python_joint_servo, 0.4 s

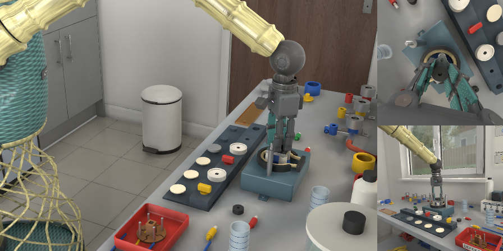R joints 125 -12 -27 76 34 -59 140, 901 -300 119, 0 0 -100, -25 97 0, 33. Torso joints 553. Camera 680 -1482 747, -1 90 -45, 100 2 1
arm.servo_j([2.187, -0.210, -0.470, 1.323, 0.592, -1.027, 2.435])
arm.gripper.move(0.033)
torso.move(0.553)

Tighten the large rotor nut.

arm.servo_j([2.222, -0.129, -0.346, 1.321, 0.427, -0.985, 1.904])
arm.gripper.move(0.044)
